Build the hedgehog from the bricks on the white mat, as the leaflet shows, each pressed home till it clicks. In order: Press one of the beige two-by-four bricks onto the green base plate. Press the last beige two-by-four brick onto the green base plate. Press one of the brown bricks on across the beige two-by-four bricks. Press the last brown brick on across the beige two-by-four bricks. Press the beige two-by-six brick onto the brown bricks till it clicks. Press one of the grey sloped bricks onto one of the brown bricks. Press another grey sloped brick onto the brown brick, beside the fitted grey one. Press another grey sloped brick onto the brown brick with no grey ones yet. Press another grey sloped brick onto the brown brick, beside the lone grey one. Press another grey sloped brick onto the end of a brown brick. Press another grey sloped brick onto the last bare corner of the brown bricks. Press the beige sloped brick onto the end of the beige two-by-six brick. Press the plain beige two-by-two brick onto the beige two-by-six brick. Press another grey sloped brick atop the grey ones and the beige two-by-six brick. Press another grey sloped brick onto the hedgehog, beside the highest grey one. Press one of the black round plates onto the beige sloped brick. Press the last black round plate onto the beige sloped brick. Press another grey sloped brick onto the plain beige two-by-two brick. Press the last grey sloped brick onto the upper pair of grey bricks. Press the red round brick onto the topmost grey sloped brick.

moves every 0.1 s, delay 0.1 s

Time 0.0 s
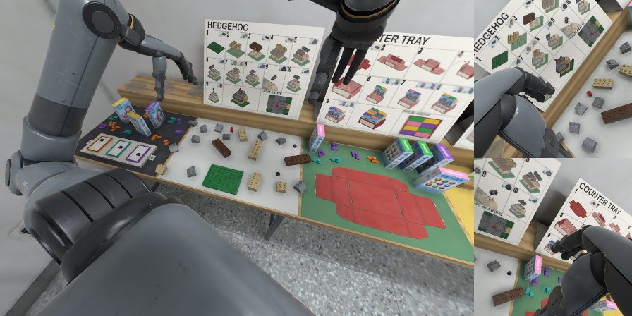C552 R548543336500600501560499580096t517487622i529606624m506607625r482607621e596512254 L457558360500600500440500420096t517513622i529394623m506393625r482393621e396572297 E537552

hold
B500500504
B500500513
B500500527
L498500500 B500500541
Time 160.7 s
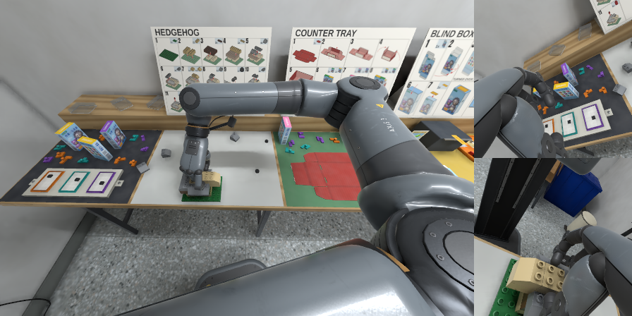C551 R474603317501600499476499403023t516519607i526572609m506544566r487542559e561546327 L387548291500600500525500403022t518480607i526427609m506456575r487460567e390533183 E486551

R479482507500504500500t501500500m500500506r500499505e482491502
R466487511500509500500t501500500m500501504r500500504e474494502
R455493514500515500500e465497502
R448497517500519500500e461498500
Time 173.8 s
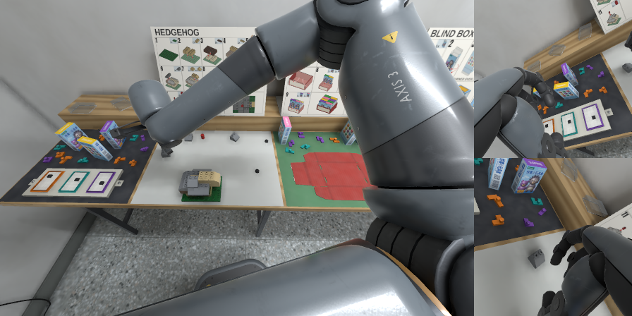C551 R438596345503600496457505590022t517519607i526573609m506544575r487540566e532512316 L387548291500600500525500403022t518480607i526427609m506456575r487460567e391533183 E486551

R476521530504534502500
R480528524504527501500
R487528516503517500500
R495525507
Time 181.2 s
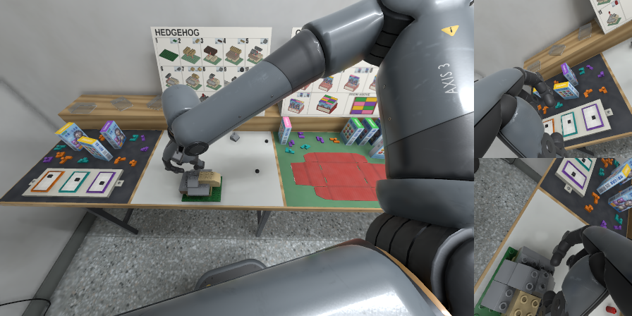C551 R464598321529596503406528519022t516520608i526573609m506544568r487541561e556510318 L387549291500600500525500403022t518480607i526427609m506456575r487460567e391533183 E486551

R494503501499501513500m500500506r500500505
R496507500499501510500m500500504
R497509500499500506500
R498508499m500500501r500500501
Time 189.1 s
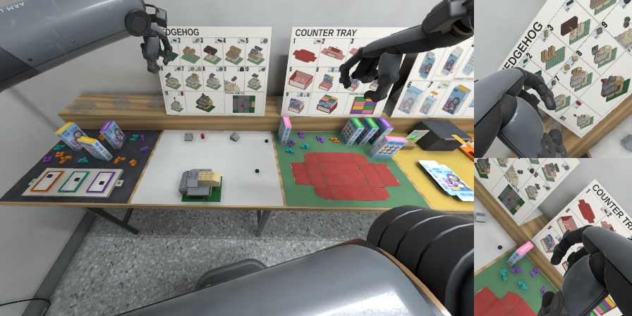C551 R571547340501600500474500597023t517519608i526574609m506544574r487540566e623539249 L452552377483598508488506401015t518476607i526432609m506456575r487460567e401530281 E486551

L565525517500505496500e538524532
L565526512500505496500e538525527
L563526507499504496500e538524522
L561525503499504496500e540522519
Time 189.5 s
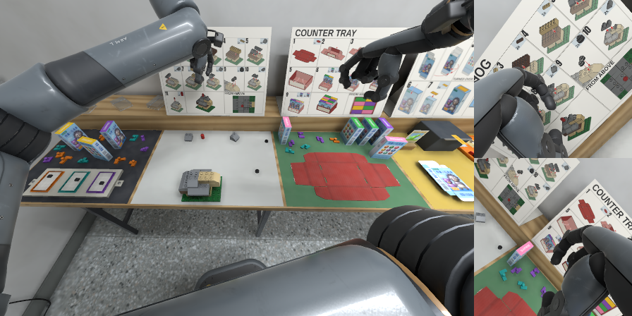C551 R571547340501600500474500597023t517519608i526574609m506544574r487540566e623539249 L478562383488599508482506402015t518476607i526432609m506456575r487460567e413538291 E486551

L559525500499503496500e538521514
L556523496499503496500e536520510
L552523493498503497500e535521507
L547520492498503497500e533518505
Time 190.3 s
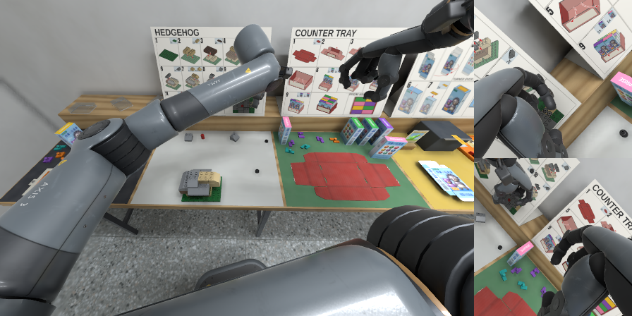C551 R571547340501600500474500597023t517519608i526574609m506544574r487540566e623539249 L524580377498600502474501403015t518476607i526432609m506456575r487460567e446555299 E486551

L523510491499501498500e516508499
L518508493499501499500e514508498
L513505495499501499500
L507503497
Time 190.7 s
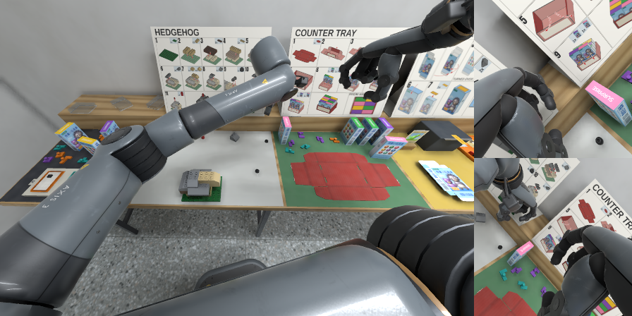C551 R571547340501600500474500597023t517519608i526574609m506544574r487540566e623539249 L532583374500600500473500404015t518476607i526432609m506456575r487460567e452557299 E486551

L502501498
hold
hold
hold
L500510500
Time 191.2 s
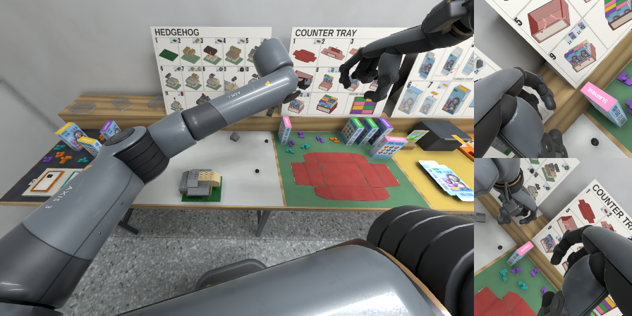C551 R571547340501600500474500597023t517519608i526574609m506544574r487540566e623539249 L533584373500600500472500404015t518476607i526432609m506456575r487460567e453558299 E486551

L501521501
L501534501
L500544500
L500546499
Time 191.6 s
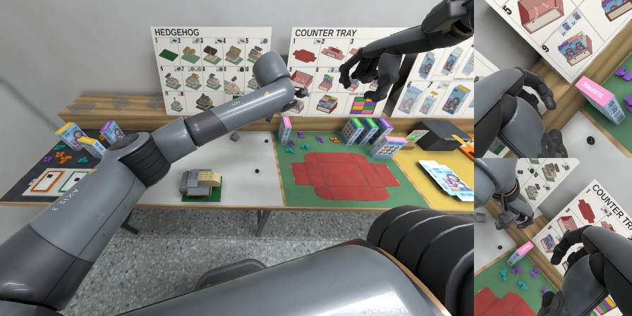C551 R571547340501600500474500597023t517519608i526574609m506544574r487540566e623539249 L533592374500600500473500404015t518476607i526432609m506456575r487460567e453562298 E486551

L499542500
L499533500
L500523500
L500512499
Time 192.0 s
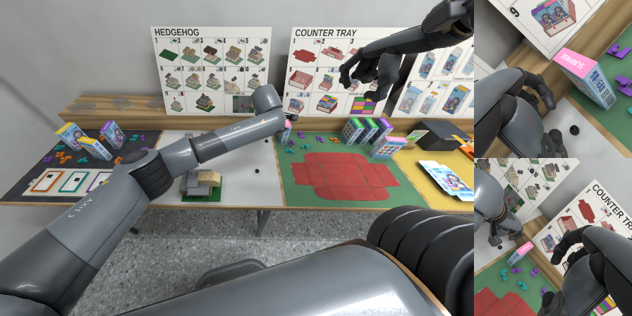C551 R571547340501600500474500597023t517519608i526574609m506544574r487540566e623539249 L533610374500600500472500404015t518476607i526432609m506456575r487460567e452571296 E486551

hold
hold
hold
hold
L501507501e501494503
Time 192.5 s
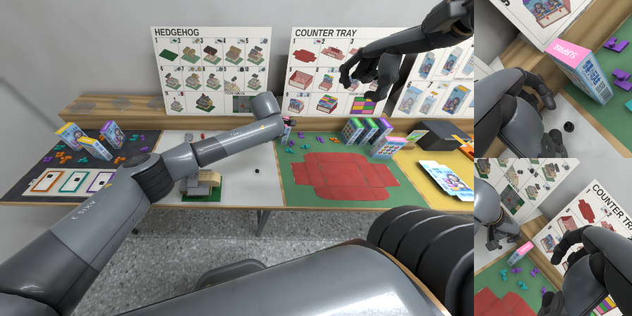C551 R571547340501600500474500597023t517519608i526574609m506544574r487540566e623539249 L533613373500600500472500404015t518476607i526432609m506456575r487460567e452572295 E486551

L502514502500500501500e502491503
L501516502e502496501
L501515500e500499500
L500513500e500498501
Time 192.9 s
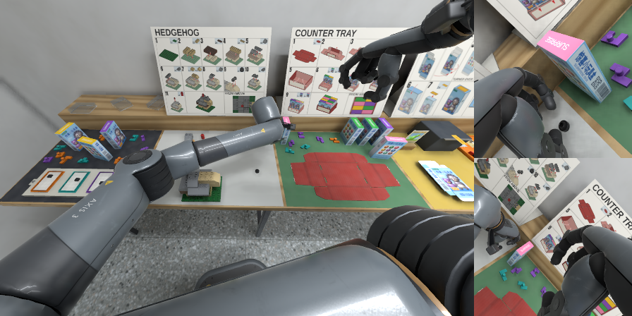C551 R571547340501600500474500597023t517519608i526574609m506544574r487540566e623539249 L534619374499600500472500404015t518476607i526432609m506456575r487460567e453570296 E486551

L499509500e499497501
L499507500
L500505500
hold
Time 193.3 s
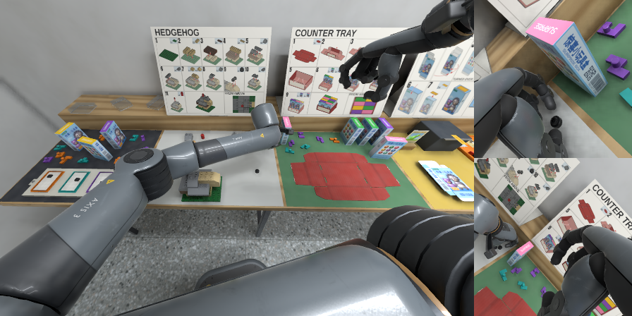C551 R571547340501600500474500597023t517519608i526574609m506544574r487540566e623539249 L533623374499600500473500404015t518476607i526432609m506456575r487460567e453570296 E486551

L500501500
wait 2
L500501500
L500502500
L500502499
L500502499
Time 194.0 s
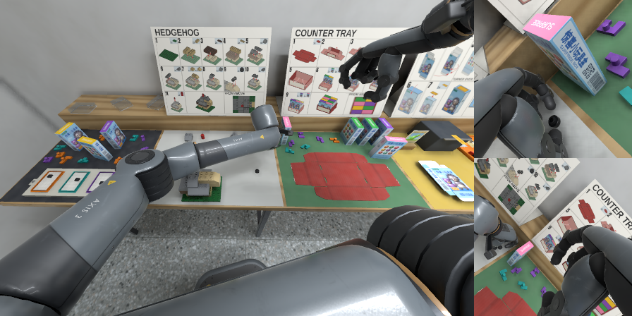C551 R571547340501600500474500597023t517519608i526574609m506544574r487540566e623539249 L534624374499600500472500404015t518476607i526432608m506456575r487460567e453570296 E486551

hold
Li500500501
hold
L500498500t499500501
L499495500500500499500
hold
L500498500
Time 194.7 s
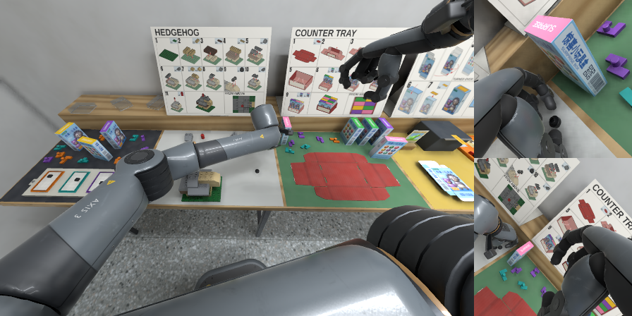C551 R571547340500600500474500597023t517519608i526574609m506544574r487540566e623539249 L533623374500600500473500404015t517476608i526432609m506456575r487460567e452570296 E486551

L500499500
hold
Lt501497500i500503500
Lt500495500i499505500
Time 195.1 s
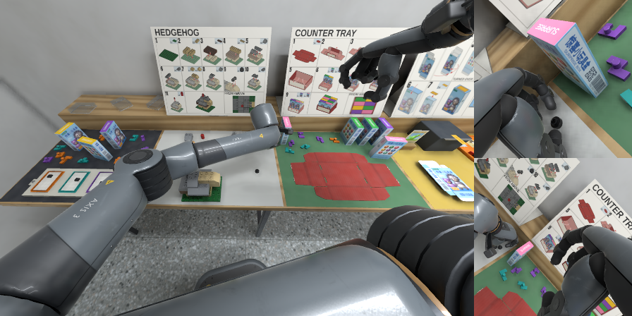C551 R571547340500600500474500597023t517519608i526574609m506544574r487540566e623539249 L533623374500600500473500404014t517475608i526432609m506456575r487460567e452570296 E486551

Li499505500
Li499506500
Lt500498500i499506500
Li499506499
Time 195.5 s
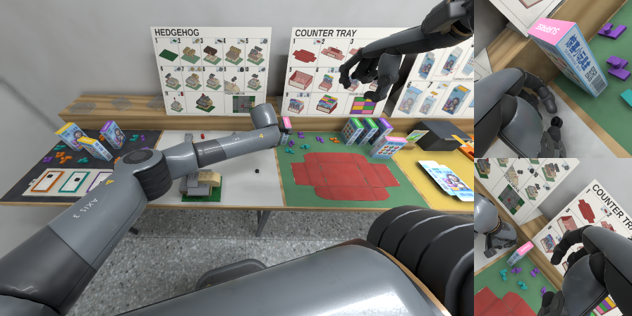C551 R571547340501600500474500597023t517519608i526574609m506544574r487540566e623539249 L533623374500600500473500404006t517471608i525440609m506456575r487460567e452570296 E486551

Lt500498499i499506499
Lt500497500i499505500
Lt500496500i499505500
Lt501499499i500502499
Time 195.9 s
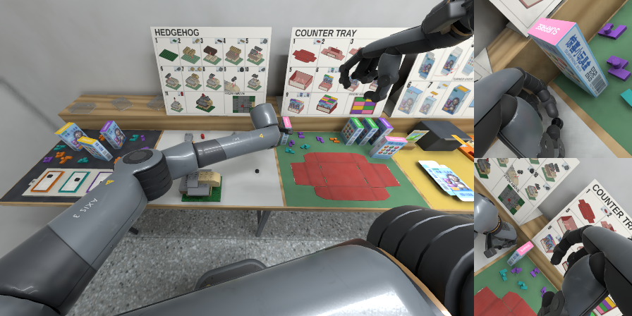C551 R571547340501600500474500597023t517519608i526574609m506544574r487540566e623539249 L533623374500600500473500404003t517470608i525444610m506456575r487460567e452570296 E486551

Lt501496497i500504496m500500498r500500498
Lt502493496i500507495m500500497r500500497
L500499500
L500492500t501490496i499508496m500500497r500500497
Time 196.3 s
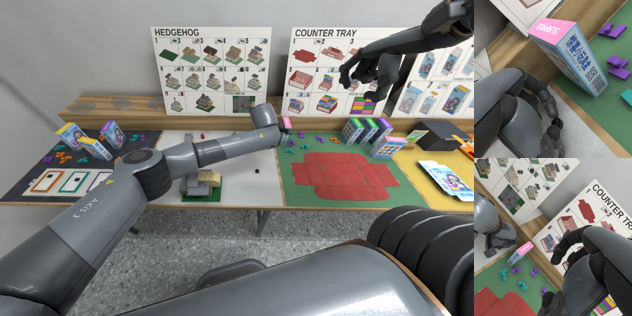C551 R571547340501600500474500597023t517519608i526574609m506544574r487540566e623539249 L533623374500600500473500404003t517470608i525445609m506456572r487460564e452570296 E486551

L500483500m500500497r500500497
L499474499m500500497
L497467496500501500500m500500497r500500497
L490462488500503500500e477485505
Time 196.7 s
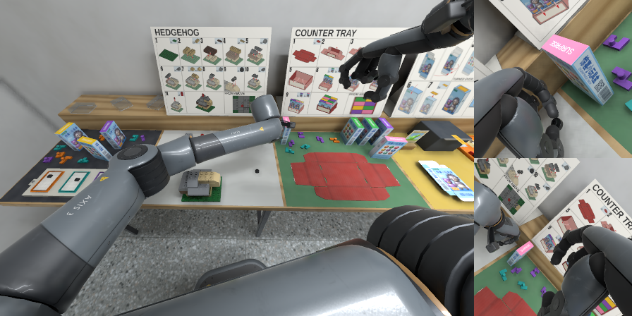C551 R571547340500600500474500597023t517519608i526574609m506544574r487540566e623539249 L533614374500600500472501404002t516469608i525445610m506456569r487460561e451568297 E486551

L481459480500506500500m500500497r500499497
L471465469499513500500
L463475460499520501500m500500497r500499498
L458484455499524501500
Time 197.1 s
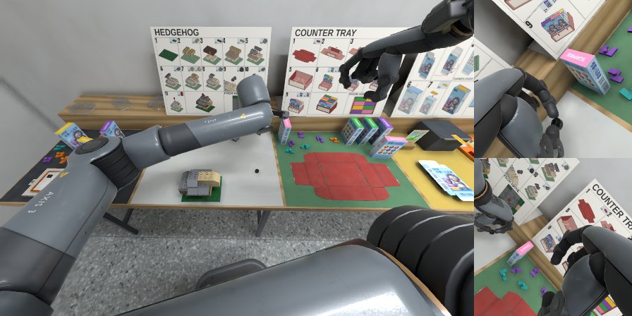C551 R571547340500600500474500597023t517519608i526574609m506544574r487540566e623539249 L521597361500600501455501411002t516469608i525444610m506456566r487459558e429563296 E486551

L457491453499526501500e438500478
L457495453498527501500t503491497i499509495m500499498r500499499e442500473
L456497452498527501500e447501468
L456500452498528500500e451499464
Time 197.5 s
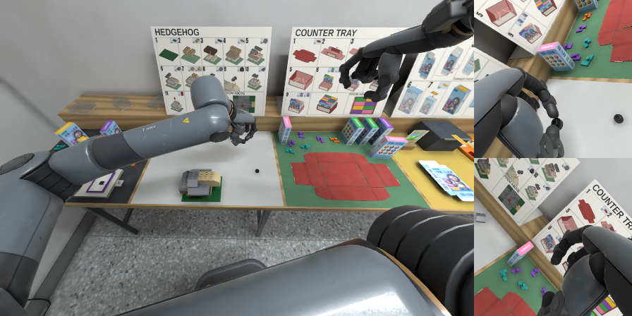C551 R571547340500600500474500597023t517519608i526574609m506544574r487540566e623539249 L502594340500600501424500435003t517470608i525445610m506455563r487458557e404564284 E486551

L457502453498528500500
L461503457498526501500
L467504463499523501500
L476506473499516500500
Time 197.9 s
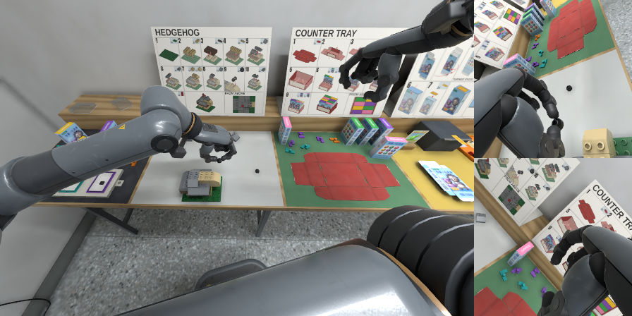C551 R571547340500600500474500597023t517519608i526574609m506544574r487540566e623539249 L487595324500600501407500464003t517470609i525445609m506455563r486458557e390563271 E486551

L484508483498509500500
L492505492
L498502497
hold
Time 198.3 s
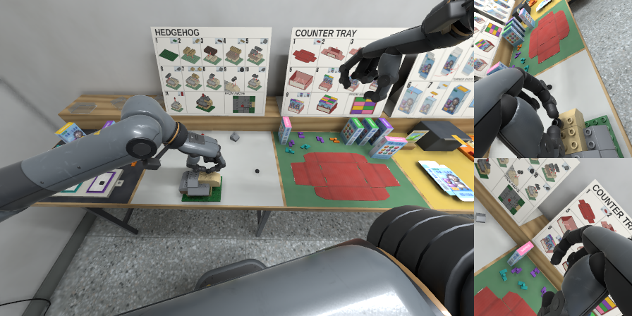C551 R571547340500600500474500597023t517519608i526574609m506544574r487540566e623539249 L481597317500600500403500476003t517470609i525445609m506455563r486458557e384563263 E486551

hold
L503500496498501501500
L507501492497501501500
L506505494498500500500
L502508497
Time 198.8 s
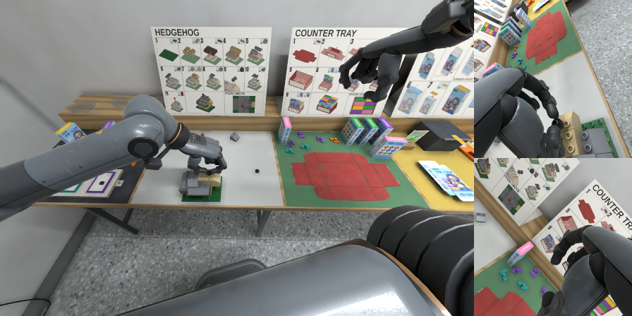C551 R571547340501600500474500597023t517519608i526574609m506544574r487540566e623539249 L483598315499600497403498476003t517470609i525445609m506455563r486458557e385564264 E486551

L499508499
L499505500
L500505500
L501505500
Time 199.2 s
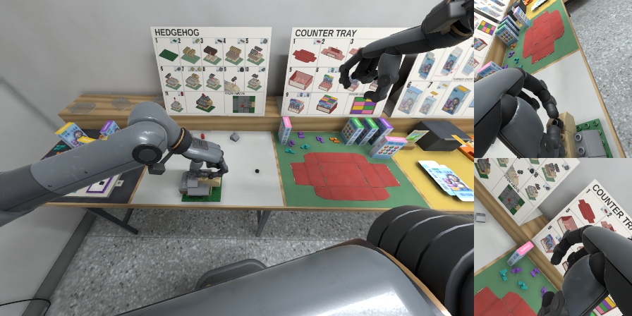C551 R571547340501600500474500597023t517519608i526574609m506544574r487540566e623539249 L483601314499600497403498476003t517470609i525445609m506455563r486458557e385565264 E486551

hold
hold
hold
L501501501t502486493i499510493m500500501
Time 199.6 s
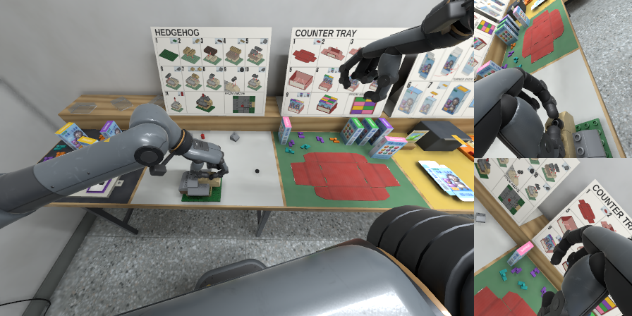C551 R571547340501600500474500597023t517519608i526574609m506544574r487540566e623539249 L483601315499600497403499476003t517470609i525445609m506455563r486458557e385565264 E486551

L502501502499500500500t503485493i499511493
L501501502t503485492
L499501502
L498501501
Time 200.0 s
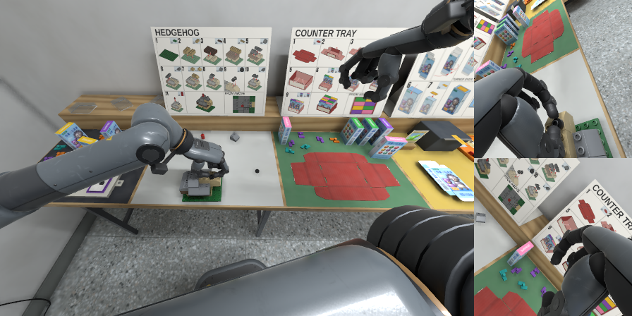C551 R571547340501600500474500597023t517519608i526574609m506544574r487540566e623539249 L483602315499600496403498476003t517470609i525445609m506455564r486458557e386565264 E486551

L498501499
L499501498
L500501498
L501501499
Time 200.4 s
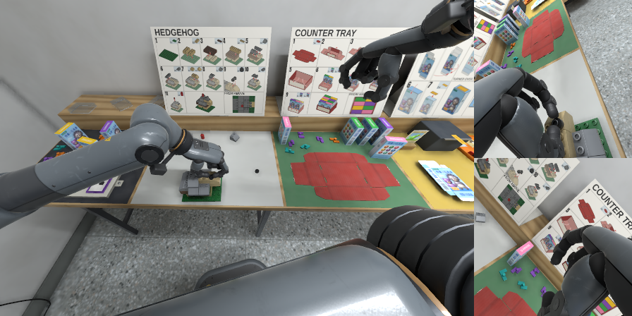C551 R571547340500600500474500597023t517519608i526574609m506544574r487540566e623539249 L483602315499600496403498476003t516470609i525445609m506455564r486458557e385565264 E486551

L502501500
L501501500
L500502500
L500504500
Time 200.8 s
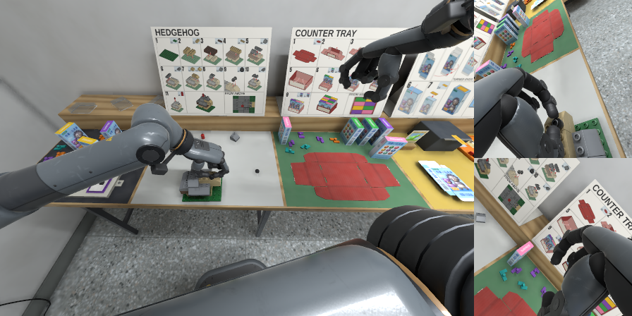C551 R571547340501600500474500597023t517519608i526574609m506544574r487540566e623539249 L484602315499600496403498476003t516470608i525445609m506455564r486458557e386565264 E486551

L500506500
L500507500
hold
hold
L500503500t502489496i499510494
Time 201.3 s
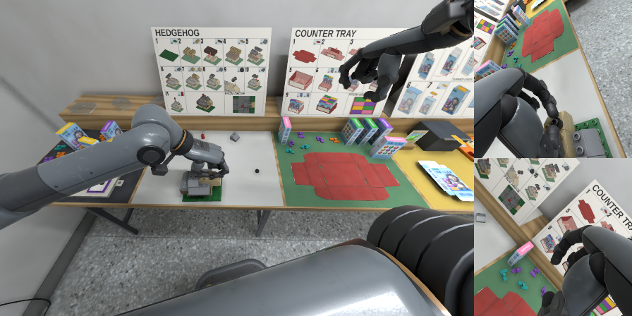C551 R571547340501600500474500597023t517519608i526574609m506544574r487540566e623539249 L484602315499600496403498476003t516470607i525445609m506455564r486458557e386566264 E486551

L500500500t501496499i500503498
Lt500501500i500499500
Lt500502500
L500500500t500503500i500498500
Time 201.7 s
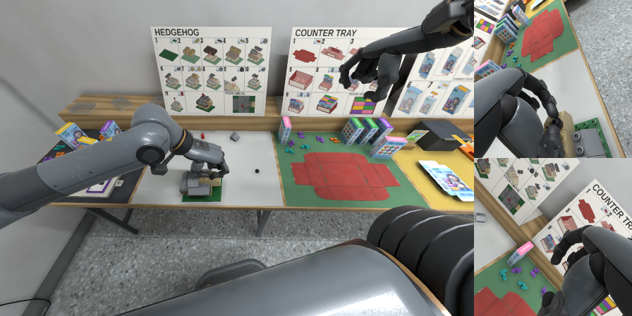C551 R571547340501600500474500597023t517519608i526574609m506544574r487540566e623539249 L483602315499600496403498476004t516471607i525444609m506455564r486458557e386565264 E486551

Lt500504500i500493500m500501502r500501502
L500498500t500508501i501488500m500501506r500501505
L500497500t501505500m500500506r500502506
L500493500t501501500m500500506r500502506
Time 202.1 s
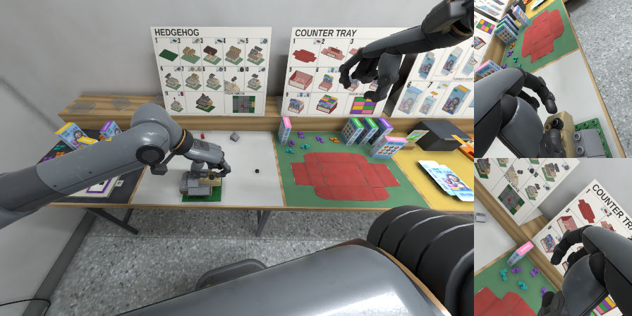C551 R571547340501600500474500597023t517519608i526574609m506544574r487540566e623539249 L483602315499600496403498476014t516477608i526436609m506456568r487459560e386565264 E486551

L502488501m500500505r500501505
L508483504m500501504r500500504
L516482509t500499500m500500503
L528487517501500500500
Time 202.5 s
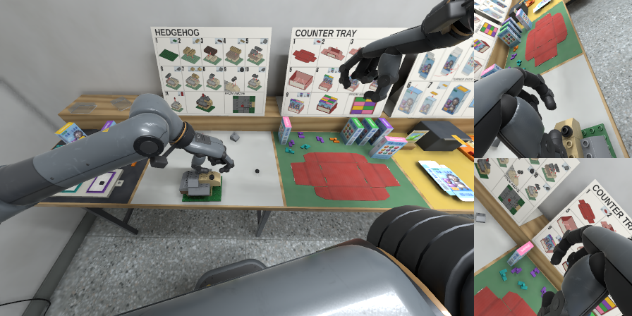C551 R571547340501600500474500597023t517519608i526574609m506544574r487540566e623539249 L486596316499600496403498476015t517476608i526432609m506456574r487460566e387564266 E486551

L538494523
L544500527501500500500
L546506528502500499500
L546514527503500499500e539503527
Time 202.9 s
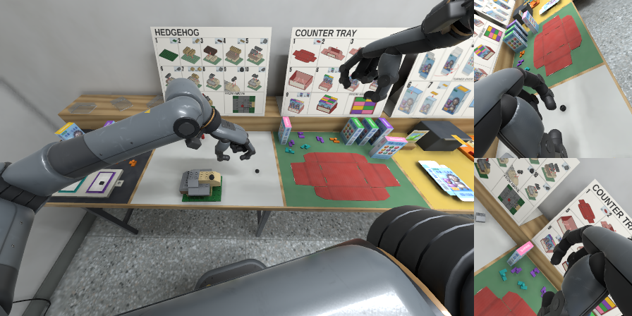C551 R571547340501600500474500597023t517519608i526574609m506544574r487540566e623539249 L502594326499600497403498476015t517476608i526432609m506456575r487460567e399563280 E486551

L542522525e536505521
L531531519502499499500
L519536512
L509531506
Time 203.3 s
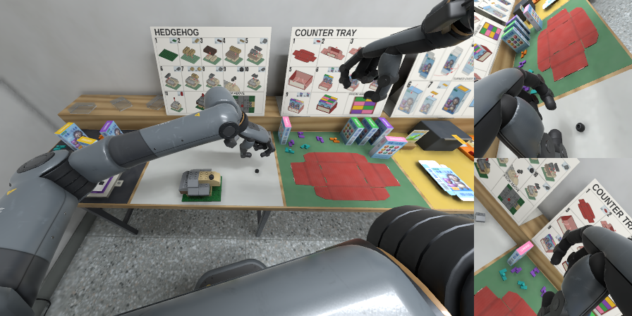C551 R571547340501600500474500597023t517519608i526574609m506544574r487540566e623539249 L519607336499600499403499476015t517476608i526432609m506456575r487460567e416568290 E486551

L503523502
L500512501
L500504500501500500500
hold
